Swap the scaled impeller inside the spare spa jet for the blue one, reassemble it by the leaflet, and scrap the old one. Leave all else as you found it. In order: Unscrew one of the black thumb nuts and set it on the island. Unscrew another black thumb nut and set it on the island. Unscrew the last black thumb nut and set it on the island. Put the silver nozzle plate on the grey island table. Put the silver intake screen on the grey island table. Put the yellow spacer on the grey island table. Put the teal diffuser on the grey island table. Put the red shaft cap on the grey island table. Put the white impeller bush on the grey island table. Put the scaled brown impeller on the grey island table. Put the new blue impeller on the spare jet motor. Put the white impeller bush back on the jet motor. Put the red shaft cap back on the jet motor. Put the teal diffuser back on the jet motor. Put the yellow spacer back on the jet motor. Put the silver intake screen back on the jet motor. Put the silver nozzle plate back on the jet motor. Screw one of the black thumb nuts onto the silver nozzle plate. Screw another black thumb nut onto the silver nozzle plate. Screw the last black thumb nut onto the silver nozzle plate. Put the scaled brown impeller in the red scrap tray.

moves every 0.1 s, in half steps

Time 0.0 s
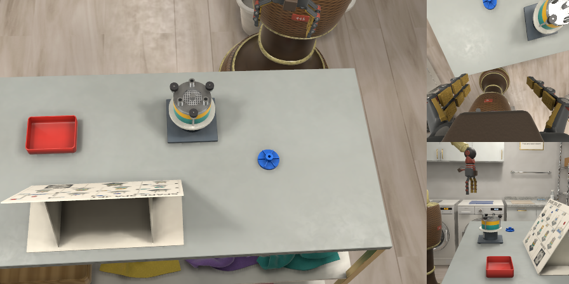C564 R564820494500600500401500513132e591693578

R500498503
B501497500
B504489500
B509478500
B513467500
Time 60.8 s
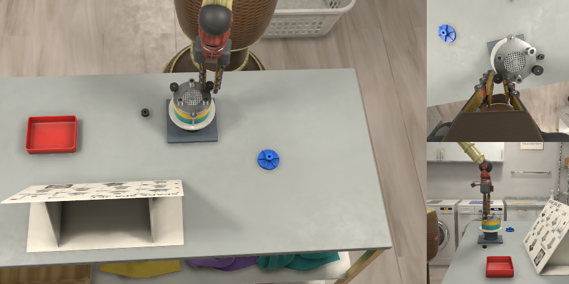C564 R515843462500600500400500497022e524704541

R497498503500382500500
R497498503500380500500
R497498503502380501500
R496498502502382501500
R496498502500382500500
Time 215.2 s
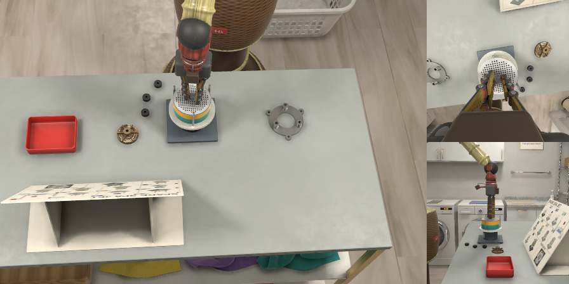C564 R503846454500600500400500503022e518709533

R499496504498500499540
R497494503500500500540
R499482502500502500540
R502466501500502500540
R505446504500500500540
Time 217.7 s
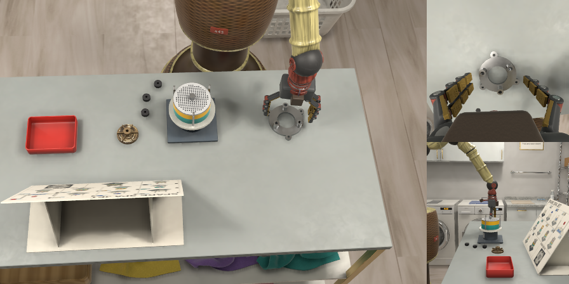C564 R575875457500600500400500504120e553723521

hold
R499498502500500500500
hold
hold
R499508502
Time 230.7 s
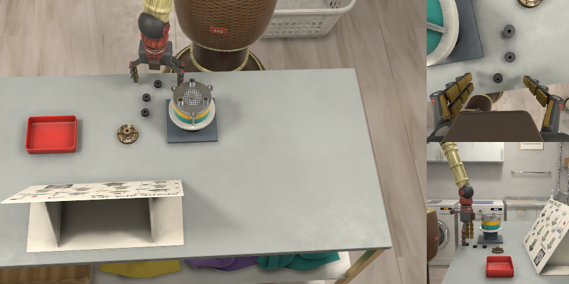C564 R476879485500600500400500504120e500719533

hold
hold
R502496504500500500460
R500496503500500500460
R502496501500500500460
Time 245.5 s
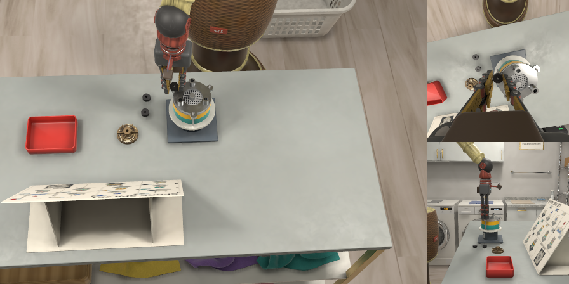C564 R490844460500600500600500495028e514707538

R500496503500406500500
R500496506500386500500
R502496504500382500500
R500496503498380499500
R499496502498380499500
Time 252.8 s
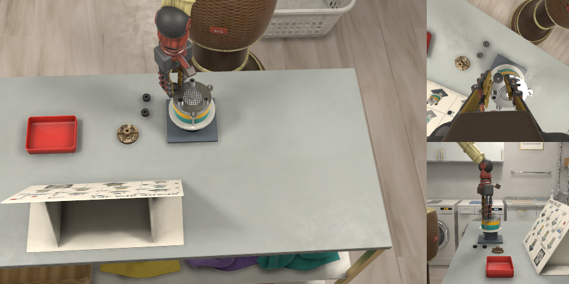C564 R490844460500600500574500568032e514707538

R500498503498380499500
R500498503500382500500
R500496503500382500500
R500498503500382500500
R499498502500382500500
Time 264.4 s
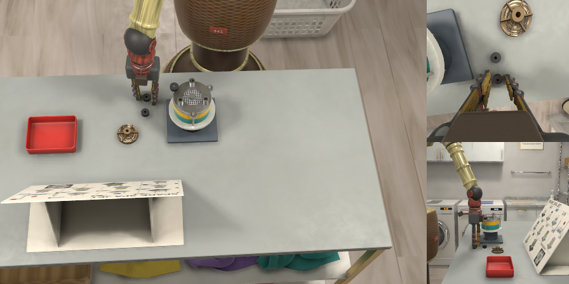C564 R468880472500600500400500504035e496724526

hold
hold
hold
hold
hold
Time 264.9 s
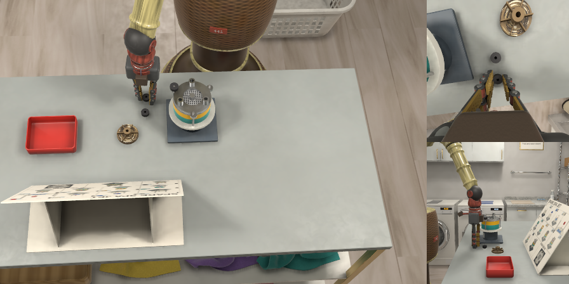C564 R468880472500600500400500504023e496724526

hold
hold
R502494501
R502482501
R502466501500498500500
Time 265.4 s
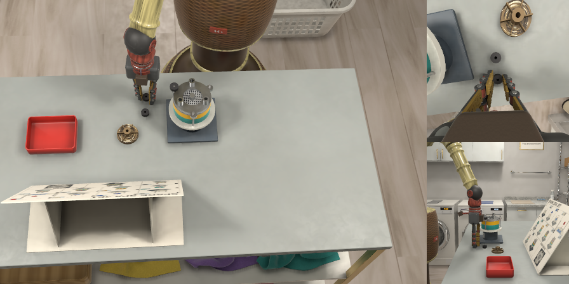C564 R468878472500600500400500504022e496723527

R503444503500494500500
R506422502500490500500
R513406498500488500500
R521400497501486498500
R529398494501486498500
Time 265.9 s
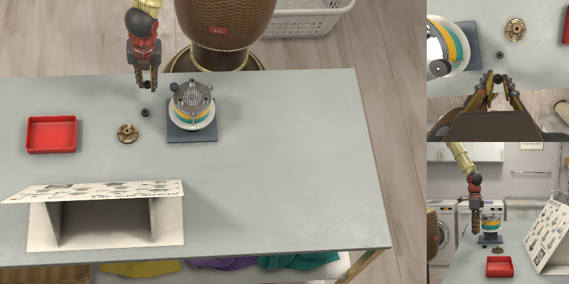C564 R470858472500600499400500494022e503712537

R538400493501488498500
R548404491500488500500
R559412490500486500500
R573428487501486498500
R587448483501488498500
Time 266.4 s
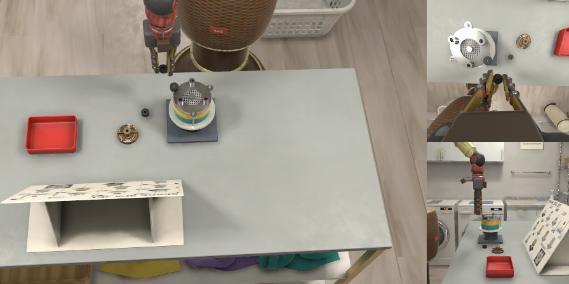C564 R484834469499600499402499482022e514701548

R598468479501488498500
R601486479501486498500
R595500482500486497500
R585510484500488497500
R563524489500488497500
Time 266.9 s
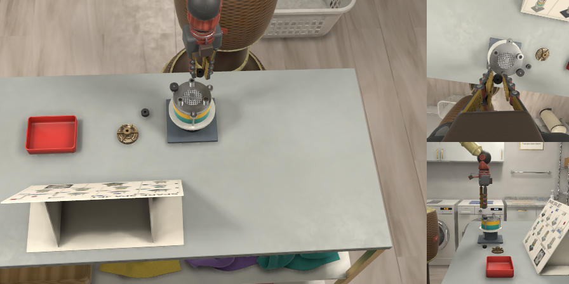C564 R510831464499600500404499471022e523700548

R538534493500486497500
R515534498498486499500
R503522500498488499500
R499510504
hold
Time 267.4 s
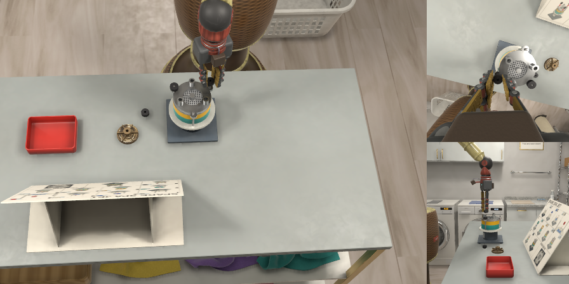C564 R515839462500600500408500461022e524703544

hold
R499496502
hold
hold
R496498502
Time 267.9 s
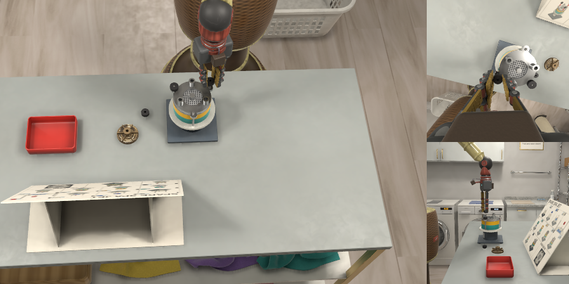C564 R515839462500600500408500461022e524703544

hold
hold
R497496503
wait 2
R499498502
R499500502
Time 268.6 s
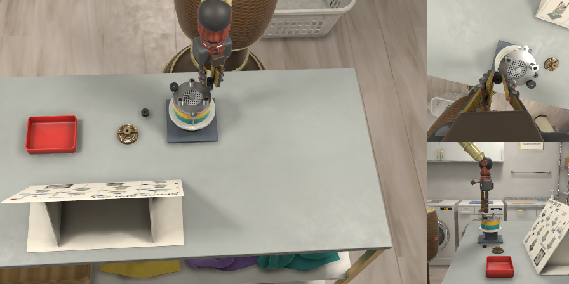C564 R515839462500600500408500461022e524703543

R500502503
R500506503
R499508502
R499508502
R499510502
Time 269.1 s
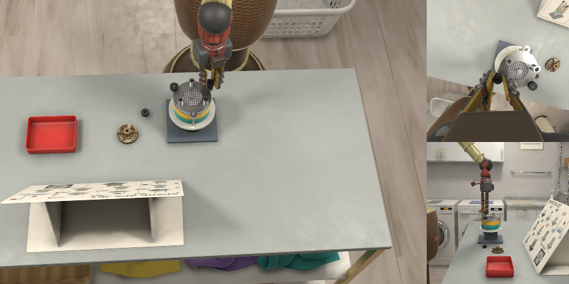C564 R515841462500600500408500461022e524703542

R497512503
R497508503
R499504504
hold
R497502503
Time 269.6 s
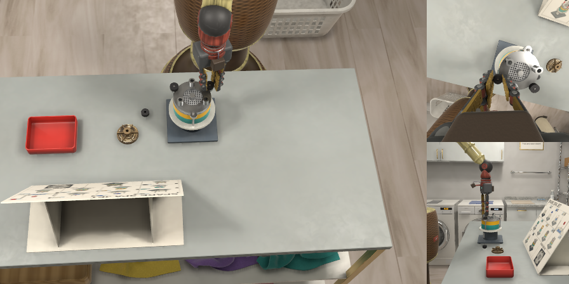C564 R515843462500600500408500461022e524704541

hold
hold
hold
R497502503500508500500
R497502503500548500500
R497502503500590500500
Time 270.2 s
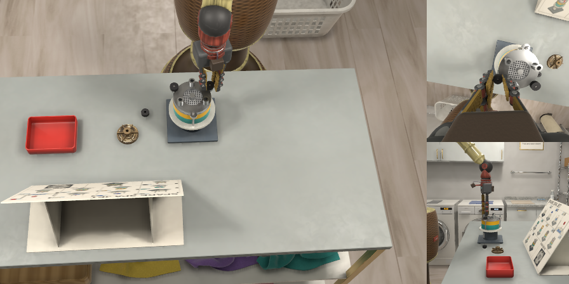C564 R515843462500600500403500475022e524704541

R497502503500610500500
R497502503500614500500
R499502504500616500500
R499502504500616500500
R499502504500614500500
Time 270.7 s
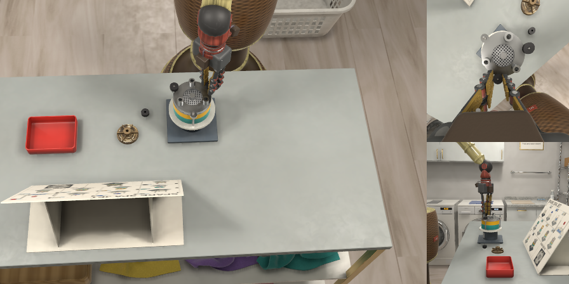C564 R515843462500600500430500572022e524704541

R499502504500614500500
R499502504500616500500
R499502502500616500500
R499502502500616500500
R499502502500616500500
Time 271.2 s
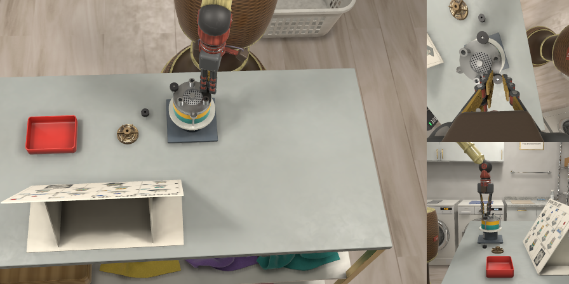C564 R515843462500600500530500595022e524704541

R499502502501614498500
R499502502501614498500
R499502502500616500500
R499502502500608500500
R497502500500568500500
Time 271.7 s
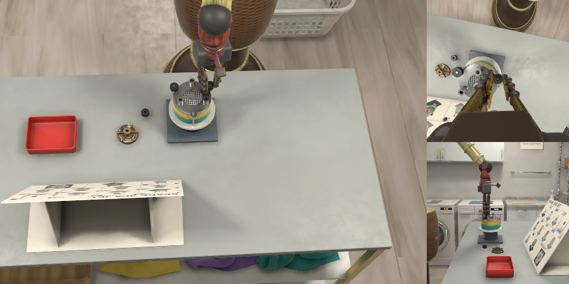C564 R515843462500600500598500521022e524704541

hold
R497502500500504500500
hold
R497502500500500500510
R497500500
hold
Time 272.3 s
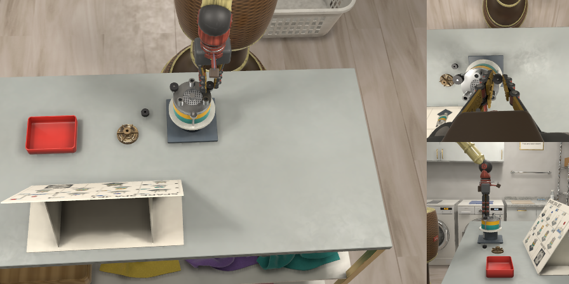C564 R515843462500600500599500511023e524704541

R497498500
R499494502500490500500
R499492504500448500500
R499494504500406500500
R499496504500386500500
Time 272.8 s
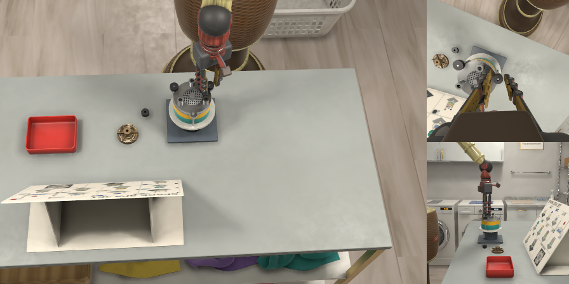C564 R515843462500600500583500556032e524704541

R499498502498382499500
R499498502498380499500
R497496503500382500500
R497496503500382500500
R499496502500382500500
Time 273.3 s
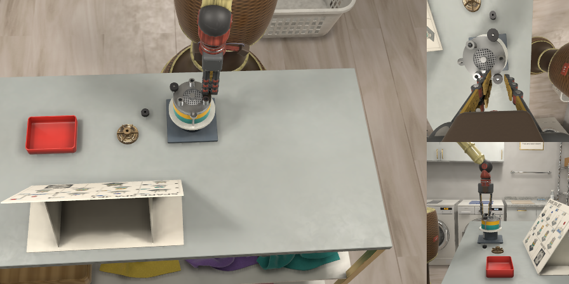C564 R515843462500600500486500599032e524704541

R499498502500380500500
R499498502500380500500
R497498503498382499500
R499496504498382499500
R499496504500382500500
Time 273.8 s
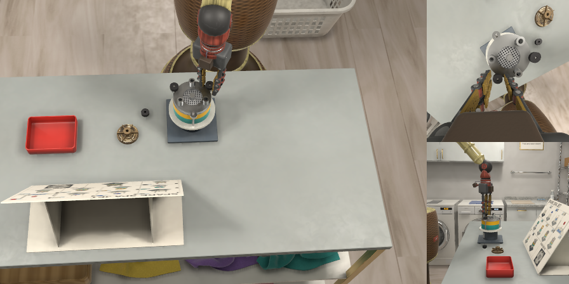C564 R515843462500600500405500531032e524704541

R499496502500382500500
R497498500500382500500
R499498502500380500500
R497496503500380500500
R497496503498382499500
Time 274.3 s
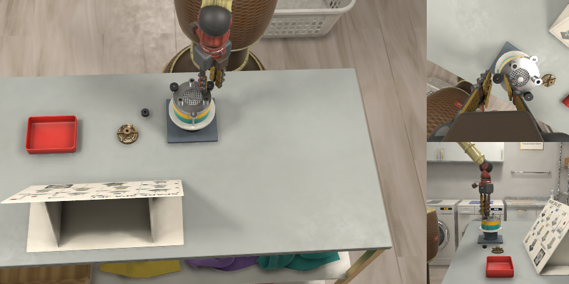C564 R515843462500600500431500427032e524704541

R497496503498382499500
R499498504500382500500
R499498502499382502500
R499498502500382500500
R500496503500380500500
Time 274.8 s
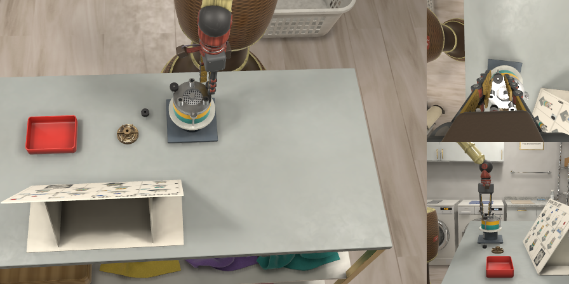C564 R515843462500600501535501406032e524704541

R499496502498380499500
R497496503498382499500
R497496503500390500500
R499496502500432500500
R500498503500476500500
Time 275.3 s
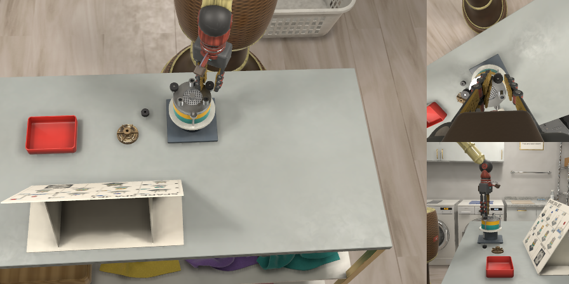C564 R515843462500600500594500466032e524704541

hold
hold
R499496502498502499483
hold
hold
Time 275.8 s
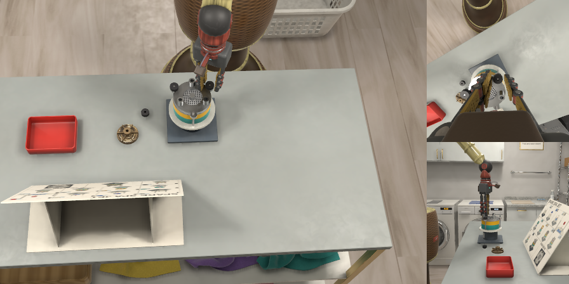C564 R515843462500600500594500466031e524704541

R497496503500510500500
R497496503500550500500
R496496502500594500500
R496496502500616500500
R497496503500620500500
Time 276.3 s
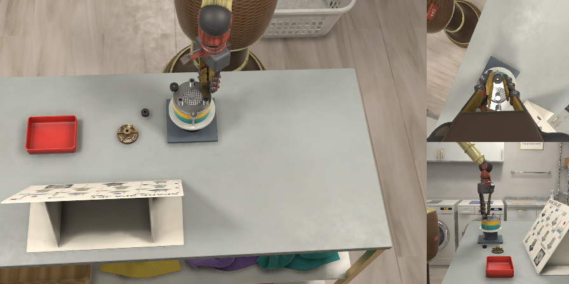C564 R515843462500600500549500413023e524704541

R497496503500618500490
R497496503502618501500
R497496503500618500500
R497496503500618500500
R497498503501620498500
